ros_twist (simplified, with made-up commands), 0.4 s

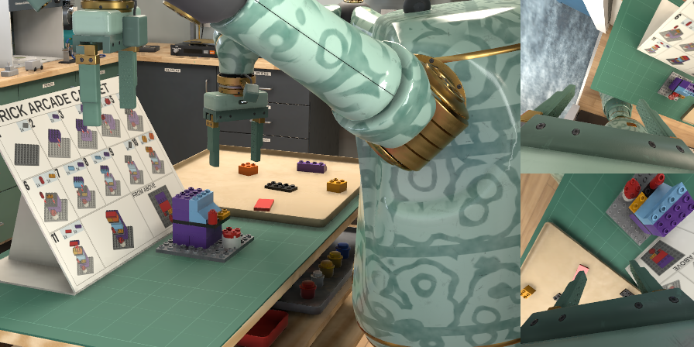R 407 -291 127, 1 1 -100, 72 70 1, 77. L 446 216 307, 0 0 -100, 0 -100 0, 110. Base. Camera 51 1220 499, 19 -95 -25, -98 -20 1

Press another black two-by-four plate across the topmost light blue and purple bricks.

right_twist: {linear: {x: -0.041, y: -0.146, z: -0.036}, angular: {x: 0.01, y: 0.01, z: -0.70}}
right_gripper: {position: 0.077}
left_twist: {linear: {x: 0.000, y: 0.000, z: 0.000}, angular: {x: 0.00, y: 0.00, z: 0.00}}
left_gripper: {position: 0.110}
cmd_vel: {linear: {x: 0.000, y: 0.000}, angular: {z: 0.000}}
